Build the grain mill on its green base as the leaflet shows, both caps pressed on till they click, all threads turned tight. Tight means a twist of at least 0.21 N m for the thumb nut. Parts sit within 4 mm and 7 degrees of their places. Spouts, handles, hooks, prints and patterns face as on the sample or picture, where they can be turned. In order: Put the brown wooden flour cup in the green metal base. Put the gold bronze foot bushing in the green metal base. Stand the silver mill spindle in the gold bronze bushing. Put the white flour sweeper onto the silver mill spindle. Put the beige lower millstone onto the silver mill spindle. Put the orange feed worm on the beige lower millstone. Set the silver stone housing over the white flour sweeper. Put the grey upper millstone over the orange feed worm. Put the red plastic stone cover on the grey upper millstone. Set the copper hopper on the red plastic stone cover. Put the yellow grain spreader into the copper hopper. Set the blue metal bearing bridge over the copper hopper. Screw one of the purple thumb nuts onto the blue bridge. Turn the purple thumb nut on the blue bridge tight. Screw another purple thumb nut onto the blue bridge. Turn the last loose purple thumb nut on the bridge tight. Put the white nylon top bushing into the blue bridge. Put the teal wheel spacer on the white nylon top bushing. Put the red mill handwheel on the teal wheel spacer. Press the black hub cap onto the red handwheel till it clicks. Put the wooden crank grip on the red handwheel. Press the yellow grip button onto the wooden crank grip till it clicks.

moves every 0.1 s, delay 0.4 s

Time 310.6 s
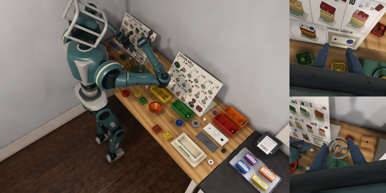C552 R511767575529571564591500459046e529748476 L479808612542585532560500420039e399728630

R500501500
hold
B494500500
B482500501
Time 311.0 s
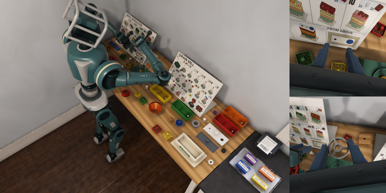C552 R511767574532571563589501455046e529747476 L479808612542585532560500420039e399728630

B466499502
B453498502
B447498502
B450499502
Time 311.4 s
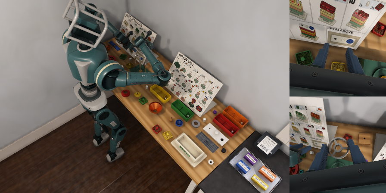C552 R510768574532571563589501455046e529747476 L478808611542585531560500420039e398728630

B461499502
B477499501
hold
hold
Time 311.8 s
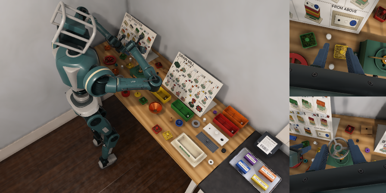C552 R493767560531570564589500455046e512747462 L460808597542585532561500421039e380728615

hold
hold
hold
hold
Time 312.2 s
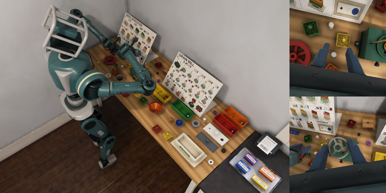C552 R488767556531570564590500455046e507747458 L456808593542585532561500421039e375728611

hold
R500508501
R500515501
R500519501
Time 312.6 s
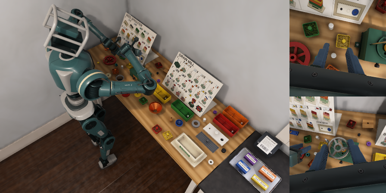C552 R489767557531571564590501456046e507747459 L456808594542585532561500421039e376728612

R501516500
R500510500
R500504500
hold
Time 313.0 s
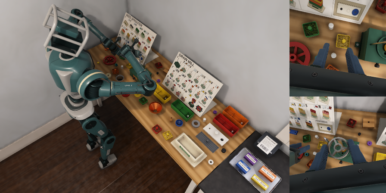C552 R489772557531571564590500456046e507750458 L456808594542585532561500421039e376728612

hold
R505500509500501500500
R509501518500502500500
R510502521500502500500
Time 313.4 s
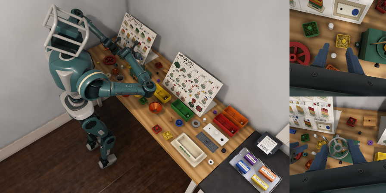C552 R489775557531571564590500456046e507752458 L456808594542585532561500421039e376728612

R508503518500502500500
R505506511
R502508504
R500510500
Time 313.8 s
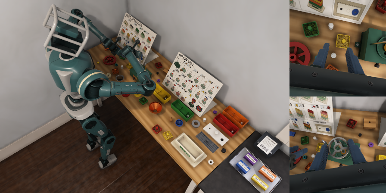C552 R491775562532571563589501454046e506752461 L456808594542585532561500421039e376728612

R500511499
R500511500
R500510500
R500506500
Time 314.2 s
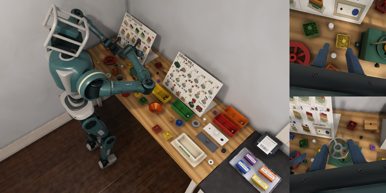C552 R493778566533571563588501453046e505753464 L456808594542585532561500421039e376728612

hold
hold
R500500500
R500501500
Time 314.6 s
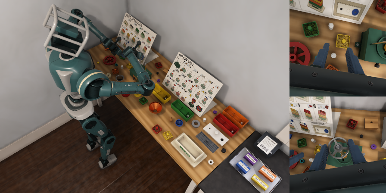C552 R493782565533571562588501453046e505755464 L456808594542585532561500421039e376728612

R501509502
R502520503
R501533502e496513498
R500542501e495517496
R500548500e493521496
R500551500e491524496
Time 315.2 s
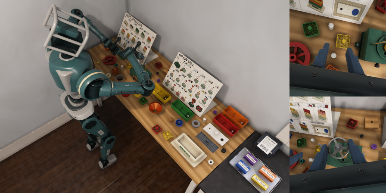C552 R493784566533571562588501453046e504756463 L456808594542585532561500421039e376728612

R500550499e490523497
R500544499e491519498
R500532499
R500520500
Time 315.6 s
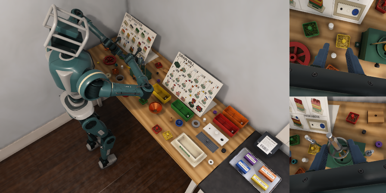C552 R494802566533571562588501453046e501766462 L456808594542585532561500421039e376728612

R500510500
R499503500500500500512
hold
hold
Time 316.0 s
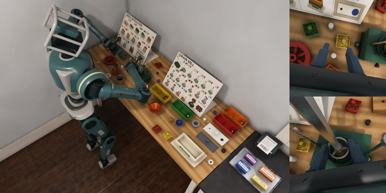C552 R494818566533571562588501452046e499771461 L456808594542585532561500421039e376728612

hold
hold
hold
hold
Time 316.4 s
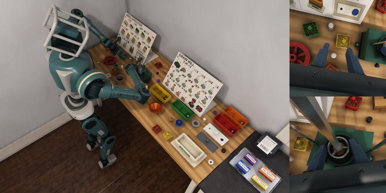C552 R494820566533571562588501452058e498772461 L456808594542585532561500421039e376728612

hold
R498494495 L495504494501497499530
R494487488 L490509487503492498500
R492481478499500501500 L482516477504487497500
R491480469497500502500 L477520470506483496500
R492483459495500503500 L473524465507481495500e535533488
R493486451492500503500 L472524463507479494500e539539483
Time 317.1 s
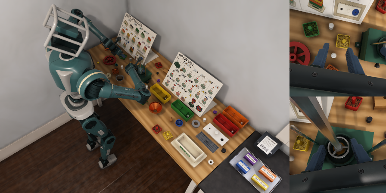C552 R493819566533571562588501452058e498772461 L455808593542585533562500422045e376728612

R495489449491500504500 L472523465507480494500e537543478
R495490452492500504500 L474521468507481495500e531545476
R496493463494500503500 L480516476505486496500e522536478
R498496475495500502500 L486511484503490498500
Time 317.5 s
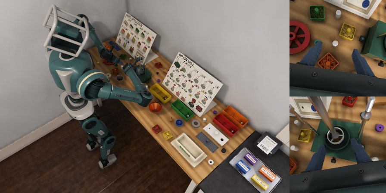C552 R490812553531574560588501453058e501769452 L447816582537580548578501438069e386739609

R499498488 L493505493502495499500
hold
L500500500
hold
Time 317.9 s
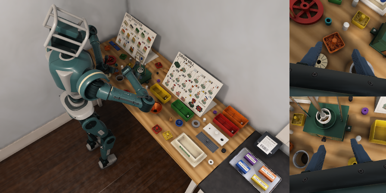C552 R487808534528581552588500453058e504762438 L436825568528572563591499460069e398756600

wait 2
B496500500
B484501500
L499500500 B468502500
R498498498500500500500 B457502499
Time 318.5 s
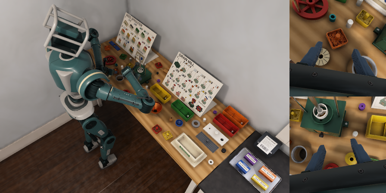C552 R487807531527582550588500453058e504761436 L434826566526571565593499464069e400759598

B458502499
B470501500
hold
R502502502
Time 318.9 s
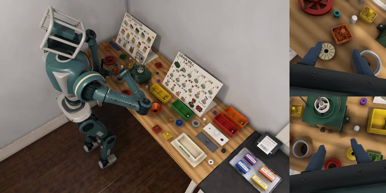C552 R480807527527583550588500453058e499761433 L428826562526571565593499464069e395759594

hold
hold
hold
hold
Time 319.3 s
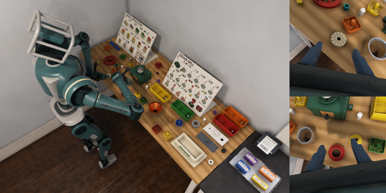C552 R471807520527582550588500453058e488761425 L419826555527571565593499464069e384759586

hold
L503507506
L505514512
L507520519
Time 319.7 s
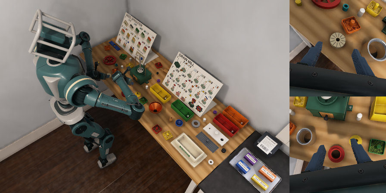C552 R472807520527583550588500453058e489761425 L419826556526571565593499464069e385759587

L508522521
L507519518
L505515513
L504511510
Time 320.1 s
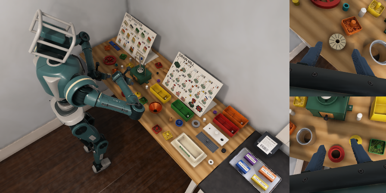C552 R472807520527583550588500453058e489761425 L421830559526571565593499464069e384759587

L503509508
L502505505
hold
hold
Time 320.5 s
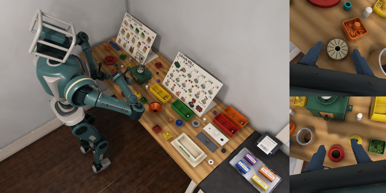C552 R472807520527583550588500453058e489761425 L424837566526571565593499464069e381760589

L500500500500500500460
L500500500500500500460
L500500500500500500460
L500500500500500500460
L500500500500500500460
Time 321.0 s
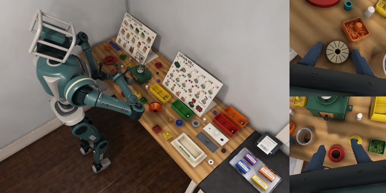C552 R472807520527583550588500453058e489761425 L424839567526571565593499464069e381761589

L500500500500500500490
L500500500500500500490
L500500500500500500490
hold
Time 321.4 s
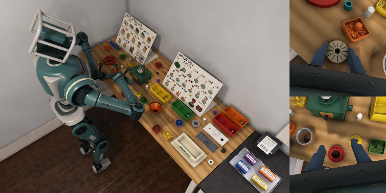C552 R472807520527583550588500453058e489761425 L424839567526571565593499463046e381761589

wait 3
L501489500
L504477500e502484505
L517466498500503500500
L531462495500506500500
L542458493500508500500
L547456493500508500500
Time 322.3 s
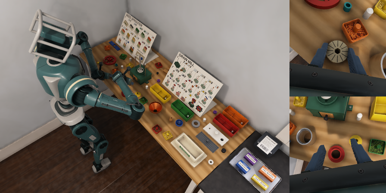C552 R472807520527583550588500453058e489761425 L425836567526571565593499463045e380760589

L548455493500508500500e519470493
L548455493500509500500e518469492
L549455493500510499500e517471490
L549455493500509499500
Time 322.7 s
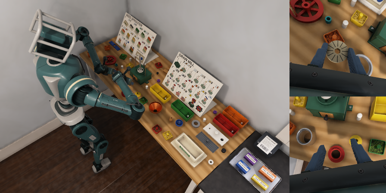C552 R472807520527583550588500453058e489761425 L440818565533571562589499454045e387748589

L549454493500509499500
L548455492500509500500
L547456493501509500500
L544459493501508499500
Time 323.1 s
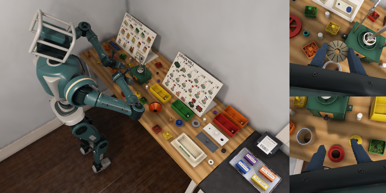C552 R472807520527583550588500453058e489761425 L458802563540571558583499444045e392738587

L534468495500506499500
L523478496500504500500
L511488499500503500500
L504496500
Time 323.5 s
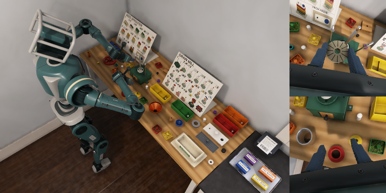C552 R472807520527583550588500453058e489761425 L480781559547571553575500434045e400727580

hold
hold
hold
hold
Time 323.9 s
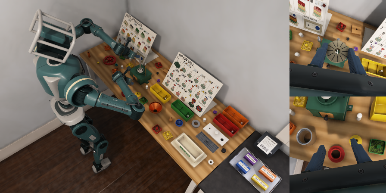C552 R472807520527583550588500453058e489761425 L486775558549571551572500430045e402725577

L507501507500504500500
L514501515500508500500e494499506
L516502518500510500500
L514503515500509499500
L509506509
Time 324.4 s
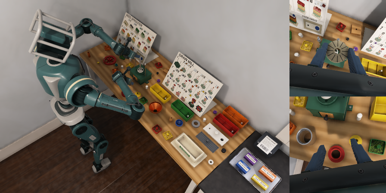C552 R472807520527583550588500453058e489761425 L487776559550571550570500429045e401725578

L503509503500502500500
L500510500
L500510499
L500511500
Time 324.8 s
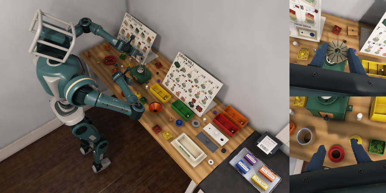C552 R472807520527583550588500453058e489761425 L493777565556570544562499422045e399725580

L500511500
hold
hold
hold
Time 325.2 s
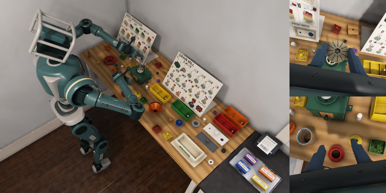C552 R472807520527583550588500453058e489761425 L493781565556571543561499421045e399728580

L500509501
L501519502
L501532501
L501539500
L500546500e504522495
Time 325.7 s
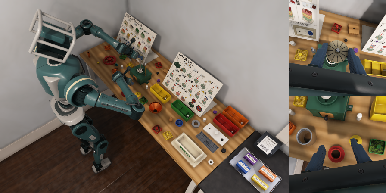C552 R472807520527583550588500453058e489761425 L493783565556571543561499421045e400729580

L500548499
L500546500
L499541500
L500529500
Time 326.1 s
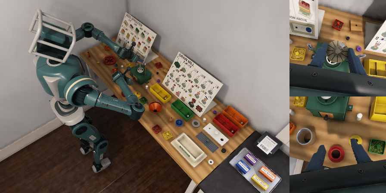C552 R472807520527583550588500453058e489761425 L493797565556571543561500421045e401738579

L499519499
L500508499
L500502500500500500514
hold
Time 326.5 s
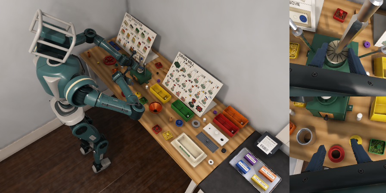C552 R472807520527583550588500453058e489761425 L493814565556571543561499421045e402746576

hold
L500500500
hold
hold
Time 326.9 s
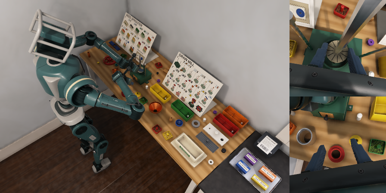C552 R472807520527583550588500453058e489761425 L493818565556571543561499421047e402749575

L493491495
L484483492500499500481
L470482500500491500500e491487513
L457489512500481500500e488491514
L447497527500472500500e483499516
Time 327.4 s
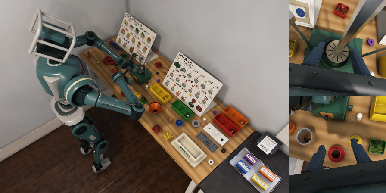C552 R472807520527583550588500453058e489761425 L493819565556571543561499421059e402749575

L441503537500466500500e481505516
L437507541500463501500e480508515
L436507541500462501500e478509515
L435507540500462500500e476509515
